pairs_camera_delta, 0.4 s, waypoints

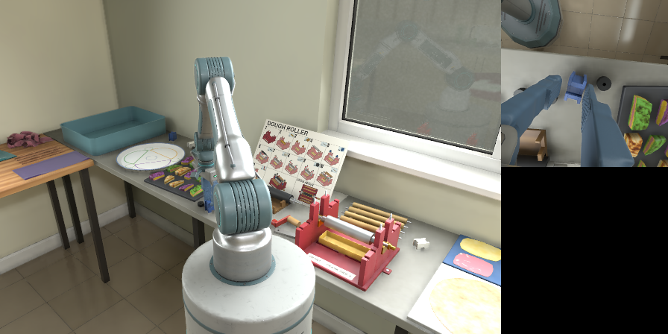R -168 126 1570, 0 90 43, -62 -34 71, 39. Base. Camera 838, 0 -90 -43

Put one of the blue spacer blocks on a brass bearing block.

position x=+1 y=+13 z=+5 rotation rx=+0.0 ry=+0.1 rz=+0.2 grip=-22 | base forward=+0 left=+0 turn_left=+0.0
